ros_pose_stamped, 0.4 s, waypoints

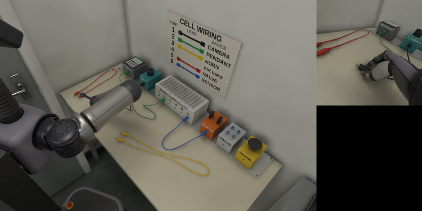R 505 45 12, 11 52 -85, 98 -21 0, 1, tips 13 29 104, 14 49 106, 5 37 56, -8 34 50. Base. Camera -207 -567 905, 65 23 -72, 33 -94 -1
pose: {position: {x: 0.5053, y: 0.0449, z: 0.0119}, orientation: {x: -0.746, y: -0.606, z: -0.215, w: 0.173}}
gripper: {position: 0.0011}
thumb: {thumb_x: 0.0133, thumb_y: 0.0294, thumb_z: 0.1041}
index: {index_x: 0.0139, index_y: 0.0491, index_z: 0.1057}
middle: {middle_x: 0.0053, middle_y: 0.0370, middle_z: 0.0558}
ring: {ring_x: -0.0082, ring_y: 0.0336, ring_z: 0.0502}
base: {forward: 0.0000, left: 0.0000, turn_left: 0.000}

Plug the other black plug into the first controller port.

pose: {position: {x: 0.5054, y: 0.0446, z: 0.0239}, orientation: {x: -0.746, y: -0.606, z: -0.215, w: 0.173}}
gripper: {position: 0.0000}
thumb: {thumb_x: 0.0133, thumb_y: 0.0393, thumb_z: 0.1011}
index: {index_x: 0.0153, index_y: 0.0386, index_z: 0.1016}
middle: {middle_x: 0.0053, middle_y: 0.0376, middle_z: 0.0533}
ring: {ring_x: -0.0082, ring_y: 0.0340, ring_z: 0.0482}
